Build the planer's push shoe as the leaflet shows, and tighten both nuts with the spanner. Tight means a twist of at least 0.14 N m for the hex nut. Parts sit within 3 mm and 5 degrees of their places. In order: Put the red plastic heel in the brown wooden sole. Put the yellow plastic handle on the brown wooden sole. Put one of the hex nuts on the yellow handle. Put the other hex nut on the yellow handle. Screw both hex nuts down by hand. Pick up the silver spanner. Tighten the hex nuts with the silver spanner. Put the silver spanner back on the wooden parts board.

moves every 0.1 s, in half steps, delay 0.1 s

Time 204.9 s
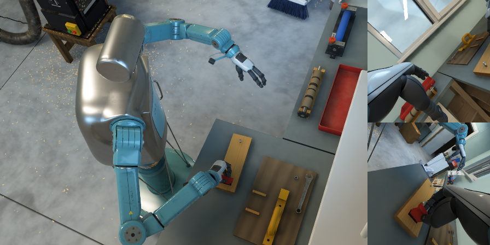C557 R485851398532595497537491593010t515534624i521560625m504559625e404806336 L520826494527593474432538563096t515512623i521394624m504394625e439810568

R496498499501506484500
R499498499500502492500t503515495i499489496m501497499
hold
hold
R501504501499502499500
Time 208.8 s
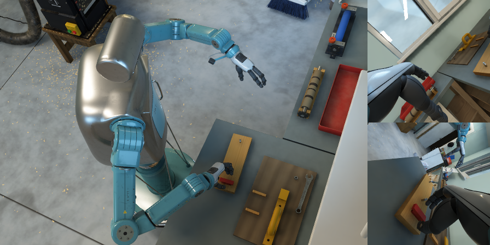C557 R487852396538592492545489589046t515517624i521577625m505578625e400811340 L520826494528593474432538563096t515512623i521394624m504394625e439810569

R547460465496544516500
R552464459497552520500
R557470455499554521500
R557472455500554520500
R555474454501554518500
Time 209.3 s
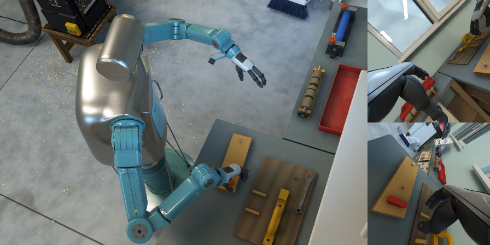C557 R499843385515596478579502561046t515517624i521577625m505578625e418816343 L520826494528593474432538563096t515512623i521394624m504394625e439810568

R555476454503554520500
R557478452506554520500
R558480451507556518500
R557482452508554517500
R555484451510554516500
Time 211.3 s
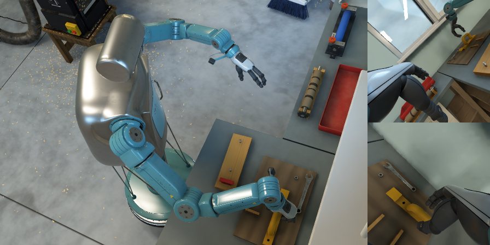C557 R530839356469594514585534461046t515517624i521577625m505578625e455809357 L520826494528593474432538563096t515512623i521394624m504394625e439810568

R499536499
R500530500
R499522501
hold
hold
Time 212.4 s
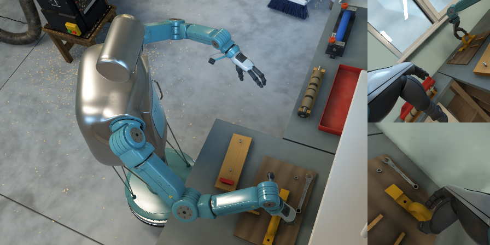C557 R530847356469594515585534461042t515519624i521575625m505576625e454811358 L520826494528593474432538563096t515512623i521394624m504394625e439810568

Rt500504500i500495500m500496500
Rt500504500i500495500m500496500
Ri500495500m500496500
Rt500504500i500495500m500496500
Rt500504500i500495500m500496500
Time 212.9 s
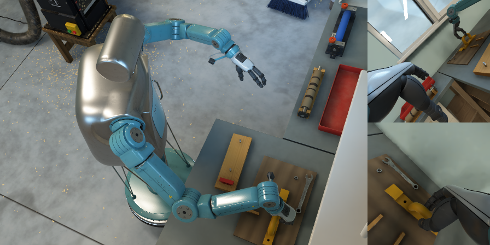C557 R530847356469594515585534461030t515524624i521568625m505570625e454811358 L520826494528593474432538563096t515512623i521394624m504394625e439810568

Rt500504500i500495500m500496500
Rt500504500i500495500m499496500
Rt500504500i500494500m499496500
Rt500504500i500494500m500496500
Rt500499500i500500499m500496500
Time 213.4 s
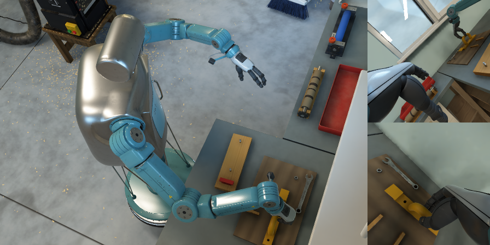C557 R530847356469594515585534461020t515528625i522562626m504564625e454811358 L520826494528593474432538563096t515512623i521394624m504394625e439810568

Rm500495500
Rt500503499i499496499m500501500
Rt500510498i499492499m500500499
Rt501516496i499489498m500498499
Rt501519495i499488496m500495498
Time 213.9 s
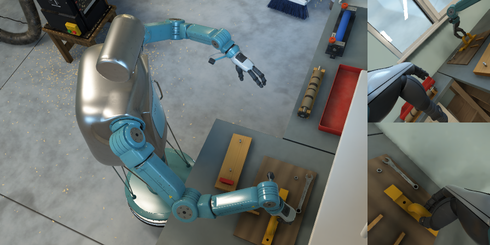C557 R530847356469594515585534461018t515529624i521560626m504562625e454811358 L520826495528593474432538563096t515512623i521394624m504394625e439810568

Ri500488496
Ri500487495
hold
hold
R500492500
R500482500
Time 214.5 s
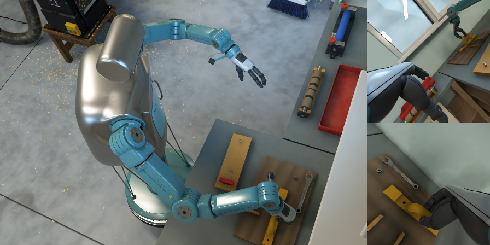C557 R530847356469594515585534461017t515529625i522560626m504562625e454811358 L520826494528593474432538563096t515512623i521394624m504394625e439810568

R499468501500496500500
R497460506500492500500
R494460514500482500500
R490468524500472500500
R486478534500458500500
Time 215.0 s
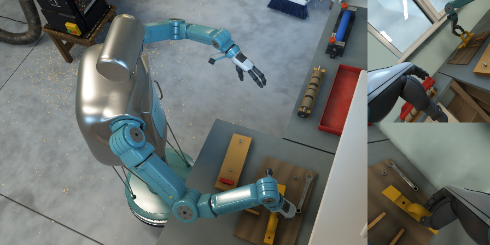C557 R529838358468594511589534469017t514529625i522560626m504562625e454809356 L520826494528593474432538563096t515512623i521394624m504394625e439810568

R480488542501446501500t503517495
R477492545501442501500
R476494547501440501500
R477496548501440501500
R477496548500440500500
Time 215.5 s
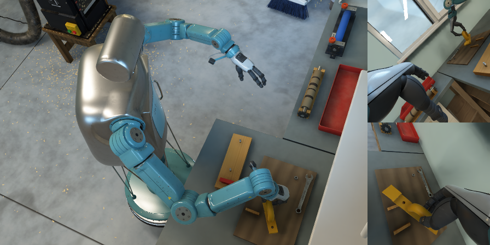C557 R523835369466594494592534517017t515529625i522560626m504562625e453809355 L520826494527593474432538563096t515512623i521394624m504394625e439810568

R476494547500440500500
R476494547501440501500
R477494545501442501500e504490493
R477494545501444501500e503488492
R476494544501444501500e506484492
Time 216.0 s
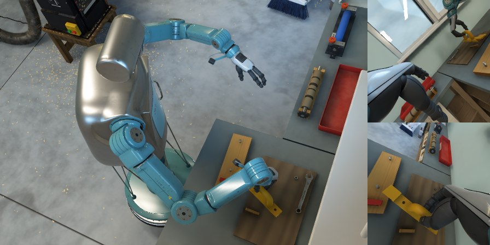C557 R517834381474594477570534563017t515529625i522560626m504562625e453808354 L520826494527593474432538563096t515512623i521394624m504394625e439811568

R474494545501442501500e507484493
R474494545501440501500e509480492
R476494544501440501500e510480496
R476494544501440501500e513486504
R474496545500442500500e514484503
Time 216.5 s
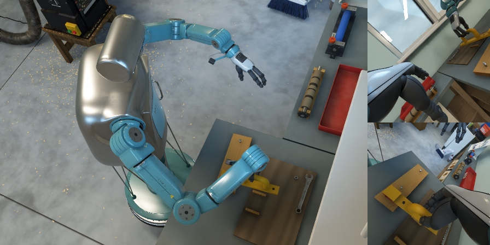C557 R511833393490594467525534590017t515529625i522560626m504562625e456803353 L520826494528593474432538563096t515512623i521394624m504394625e439810568

R474496542500442500500e517484503
R476494541501444501500e518480504
R474494542501442501500t504517495m501497499e520482509
R474494542501442501500e521478510
R473494544501442501500e524476510
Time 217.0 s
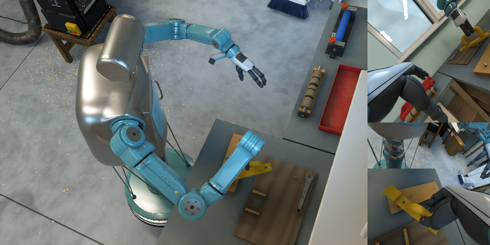C557 R505832404509594467474534590017t515529625i522560626m504562625e461798355 L520826494528593474432538563096t515512623i521394624m504394625e439810568

R474494542500440500500e525478514
R474496542500440500500e524478518
R476494541500440500500e525476520
R476494541500442500500e527472521
R476496541501444501500e527472521
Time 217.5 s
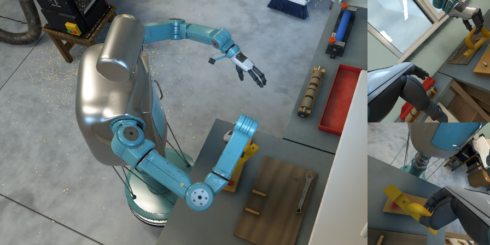C557 R499830416525594476430535562017t516529625i522560626m505562625e468792360 L520826494528593474432538563096t515512623i521394624m504394625e439810568

R480502534501452501500e521476518
R484512524500462500500e514490517
R490518516500476500500
R494522508501488501500
R499520504
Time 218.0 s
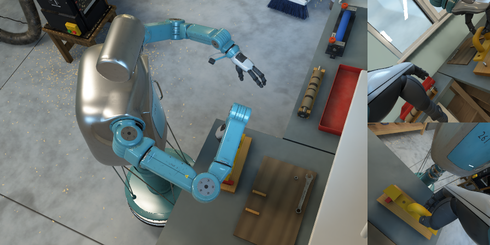C557 R495833424531594486413534534017t516529625i522560626m505562625e471790364 L520826494528593474432538563096t515512623i521394624m504394625e439810568

R500514500500500500500
R500506500
hold
R500500500
Ri498486495
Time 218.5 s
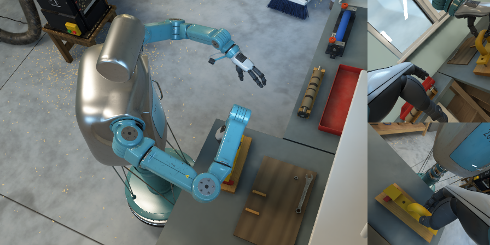C557 R495836424531594487412534534017t516529625i522560626m505562625e471791364 L520826494528593474432538563096t515512623i521394624m504394625e439810568

hold
R500502500501500499500
hold
R500504500501502499500
R501504501503502497500
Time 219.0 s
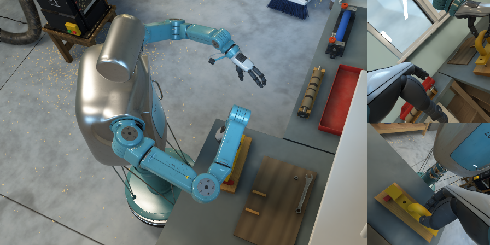C557 R495836424532594487413534535017t516529625i521560626m505562625e471791363 L520826494528593474432538563096t515512623i521394624m504394625e439810568

hold
hold
hold
R500504500499498501500
R499508501497496503500
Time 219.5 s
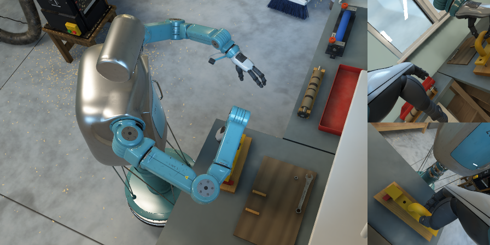C557 R495837424533594488413535535017t516529625i521560626m505562625e470791363 L520826494528593474432538563096t515512623i521394624m504394625e439810568

R499512501
R500516500499498501500
R500520500
R500522500
R500520500
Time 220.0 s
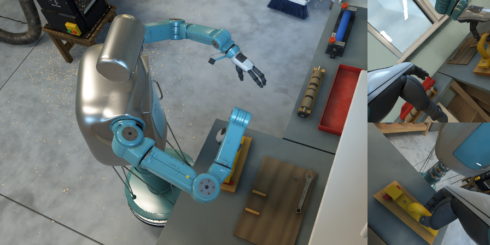C557 R495842424532594487412534533017t516529625i521560626m505562625e470793364 L520826494528593474432538563096t515512623i521394624m504394625e439810568

R500516500
R500508500
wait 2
Rt501508498i500493498m500499500
Rt500501500i500500501m500500501
Rt500499500i500501500m500501500
Rt500499500i500502500m500502500
Rt500498500i500502499m500503499
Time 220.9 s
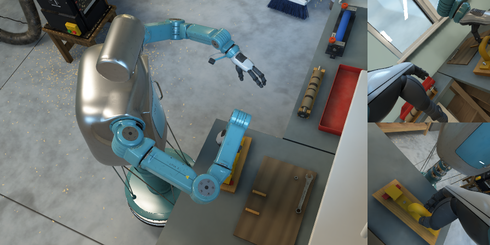C557 R495844424532594487412534533021t516527625i521562626m505563625e470794364 L520826494528593474432538563096t515512623i521394624m504394625e439810568

Rt500498500i500503500m500503500
Rt500492499i500511499m500509500
Rt500494500i500510500
Rt500497500i500507500
Ri500502500
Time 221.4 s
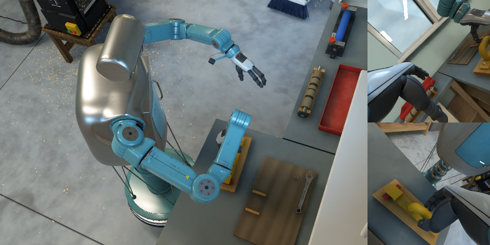C557 R495844424532594487412534533037t516520625i521572626m505572625e470794364 L520826494528593474432538563096t515512623i521394624m504394625e439810568

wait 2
Rt499500500m499500500
hold
R500496500
R500490500
R500478500500502500500
R503464500500504500500
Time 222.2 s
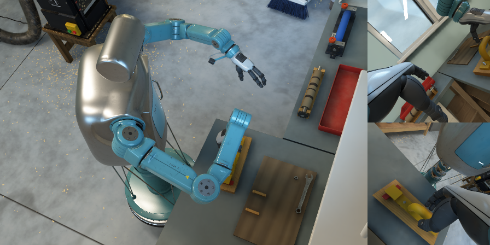C557 R495841424532594487412534533036t515521625i521572625m504572625e470793364 L520826494528593474432538563096t515512623i521394624m504394625e439810568

R508460497501512501500
R516464493501524504500
R524470490503534506500
R530478490504540507500
R525486492504538507500
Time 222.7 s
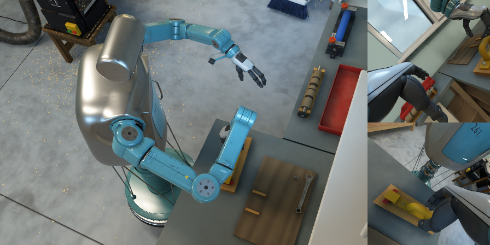C557 R500833422524595483421530554036t515521625i521572625m504572625e471790363 L520826494528593474432538563096t515512623i521394624m504394625e439810568

R517492494503528506500
R510496496501514501500
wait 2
R500500500500500500500
hold
Rt500499500i500502500m500499500
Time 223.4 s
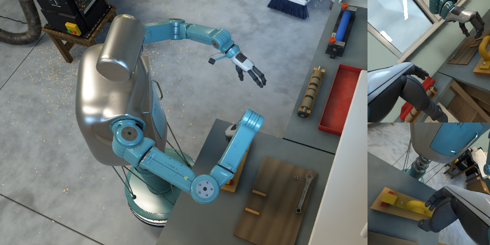C557 R502831421520596481429527564036t515521625i521572625m504572625e471790362 L520826494528593474432538563096t515512623i521394624m504394625e439810568

Rt500492501i499510502m500491496
Rt500481501i497522501m501479480
Rt500472499i495525499m502473460
Rt500474497i495523496m502481456
Ri497514497
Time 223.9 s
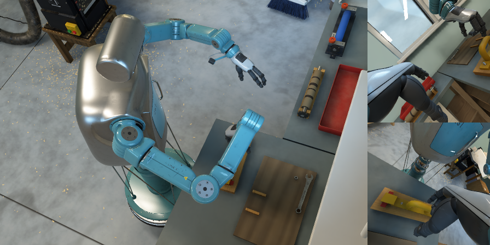C557 R502831421520596481429527564061t515496625i517598625m506545588e471790362 L520826494528593474432538563096t515512623i521394624m504394625e439810568

Rm501498490
Rm500500496
hold
hold
Rm500500499 Lm500503500
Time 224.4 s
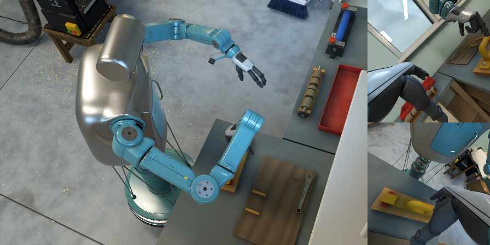C557 R502831421520596481429527564072t515488623i516606624m506544575e471790362 L520826494528593474432538563096t515512623i521394624m504394625e439810568

Li498500500m500520498
Li496500500m500547483
Li495500500m502557459
Li496500500m502541453
Lm502518465
hold
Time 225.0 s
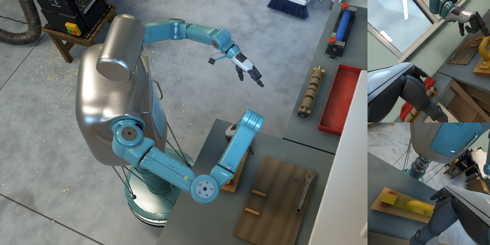C557 R502831421520596481429527564072t515488623i516606624m506544574e471790362 L520826494528593474432538563072t515512623i516395624m506455583e439810568

hold
Lm500500499
hold
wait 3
R507502499501506501500t501506502i500499501 Lt500498501i500506502
R514506494501514501500t500513502i499493502 Lt500493501i500512501
